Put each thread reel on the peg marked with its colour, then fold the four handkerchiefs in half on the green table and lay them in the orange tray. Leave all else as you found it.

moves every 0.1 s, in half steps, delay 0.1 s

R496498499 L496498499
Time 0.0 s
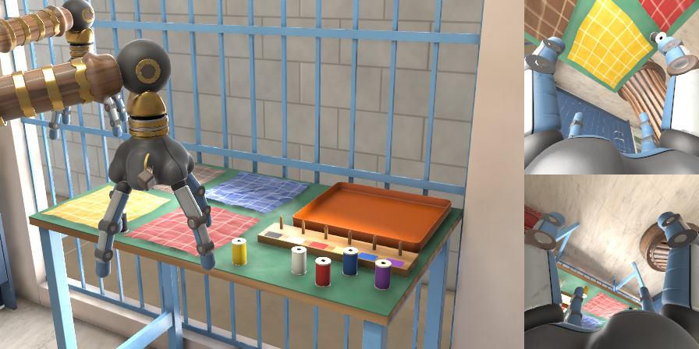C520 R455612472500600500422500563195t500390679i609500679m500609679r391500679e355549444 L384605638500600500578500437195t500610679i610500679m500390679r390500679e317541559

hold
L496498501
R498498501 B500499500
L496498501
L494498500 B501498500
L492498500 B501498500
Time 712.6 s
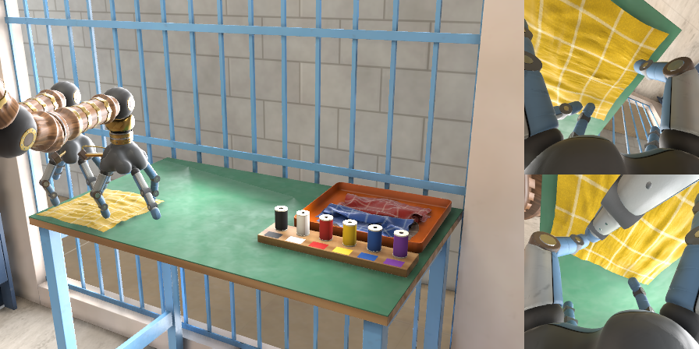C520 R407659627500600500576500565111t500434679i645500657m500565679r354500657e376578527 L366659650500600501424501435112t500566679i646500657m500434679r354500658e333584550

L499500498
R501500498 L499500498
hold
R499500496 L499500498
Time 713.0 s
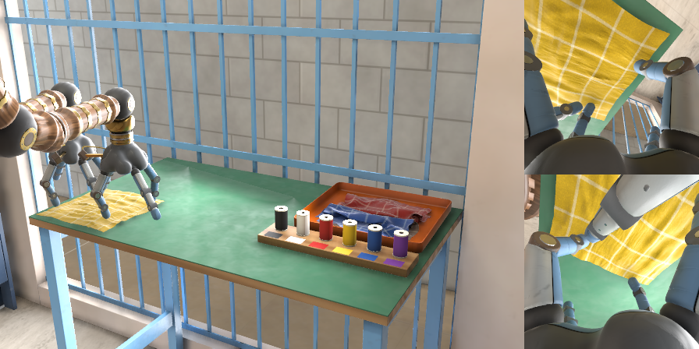C520 R407659627500600500576500565111t500434679i645500657m500565679r354500657e376578527 L366659650500600501424500435112t500566679i646500657m500434679r354500658e333584550

R499500496
R499502496 L499500496
R499502498 L499502498
R499502498 L499502498
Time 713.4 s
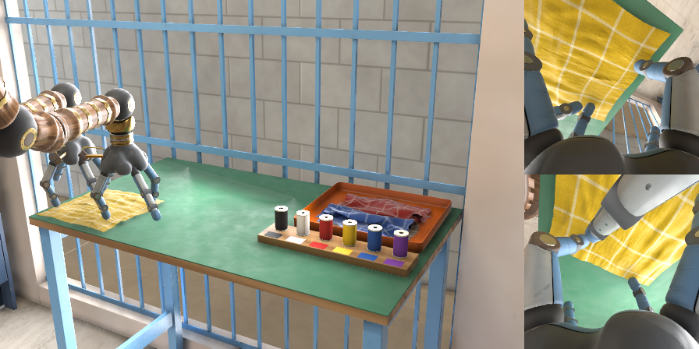C520 R407660627500600500576500565111t500434679i645500657m500565679r354500657e376578527 L366660650500600501424501435112t500566679i646500657m500434679r354500658e333584550

R499502498 L499502498
R501502498 L499504498
R501502498 L499504498
hold
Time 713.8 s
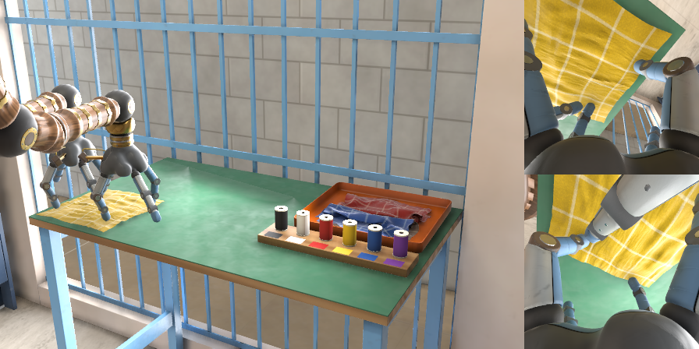C520 R407661627500600500576500565111t500434679i645500657m500565679r354500657e376578527 L366661650500600501424500435112t500566679i646500657m500434679r354500658e333584550

R499500498 L501500496
R499502496 L501502496
R499502496500498500500 L499502498
hold
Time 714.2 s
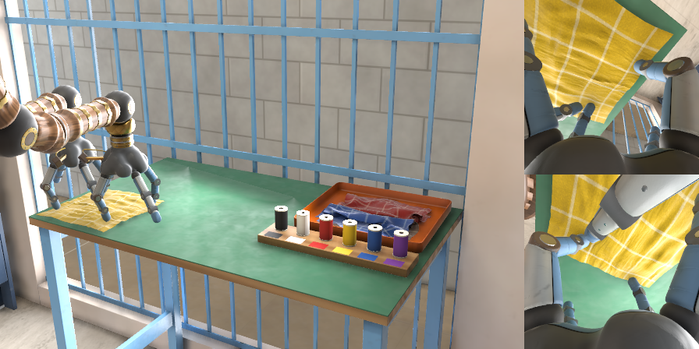C520 R407661627500600501576499565112t500435679i645500657m499566679r354500657e376578527 L366661650500600501424501435112t500566679i646500657m500434679r354500658e332584550

hold
Rt500501500 Lt500499500m500501500
Rt500506499i498500502m501493499r502500502 Lt500494499i497500502m500508499r502500502
Rt500510498i496500504m501486498r506500506 Lt500489498i493500506m500515497r506500505
Rt500513498i492500506m501481497r508500506 Lt500486497i492500506m500520496r507500506
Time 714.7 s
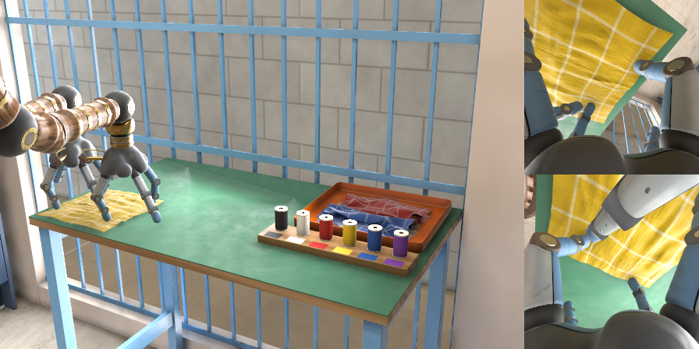C520 R407661627500600501576499566096t500442678i643500660m500558678r357500661e376578527 L366662650500600501424500435095t500560678i642500661m500444677r358500661e333584550

Rt500511498i492500506m500484497r508500506 Lt500488498i492500506m500515497r508500506
Rt500494502i504500496m500508502r495500495 Lt500505502i506500495m500491502r495500495
Rt500490502i507500495 Lt500511503i508500494r493500494
Ri506500496r493500494 Lt500513503m500487503
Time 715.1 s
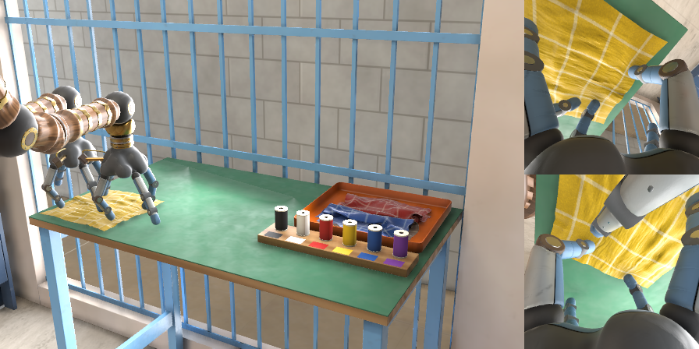C520 R407661627500600500575500566097t500440679i645500658m500557678r356500659e376578527 L367661650500600501424500435097t500558678i645500658m500442678r356500659e333584550

Rt500495501i503500498m500509502r497500498 Lt500510502i502500498
R499498498t500497500m500508501 L499498498t500508501
Rm500508501 Lt500507501m500499500
Rt500501500m500507501 Lt500503500
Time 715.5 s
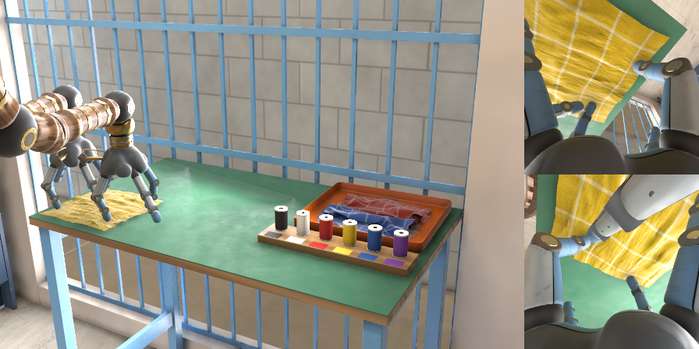C520 R407661627500600500575500566105t500436679i646500657m500561679r354500657e376578527 L367661650500600501424500435108t500567680i645500658m500439679r354500658e333584551

Lt500497500
Lt500495499
Rt500502500m500501500 Lt500495499
R501500498t500505499i499500501m500493499r502500501 L499500498
R502502499t500512497i496500504m500482496r506500505 L499500496
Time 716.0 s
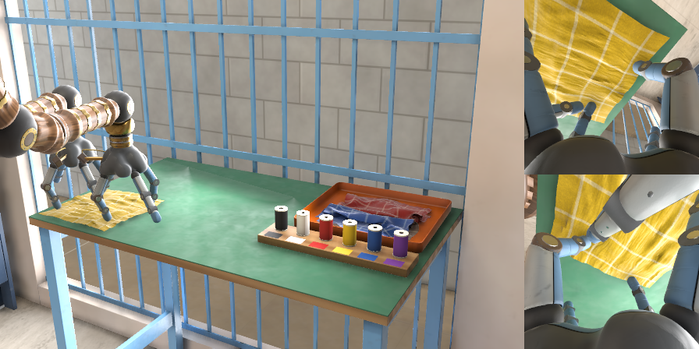C520 R407661627500600501575499566103t500439679i646500657m500562679r354500658e376578527 L366661650500600501424501435104t500562679i646500657m500439679r354500658e333584550

Rt500520495i492500506m500469492r508500506
Rt500521495i491500507m500470491r508500506
Rt500493503i504500496m500511504r495500496
Rt500484505m500523507
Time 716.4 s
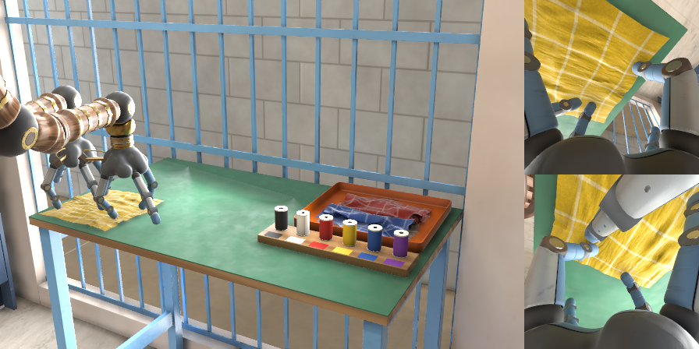C520 R407662627500600500575500566053t500460674i638500664m500533671r363500664e377578527 L366661650500600501424501435104t500562679i646500657m500438679r354500658e332584550

hold
Rt500491501
Rt500493501m500506501
R499498498 L499498498
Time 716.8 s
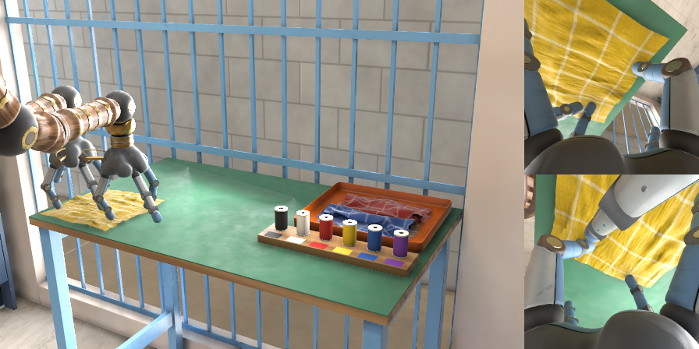C520 R407661627500600500575500566092t500444679i645500658m500555678r355500658e377578527 L366661650500600501424501435104t500562679i646500657m500438679r354500658e332584550

Rm500506501
hold
Rt500501499
Rm499504500
Rt500502500
Rm499501500
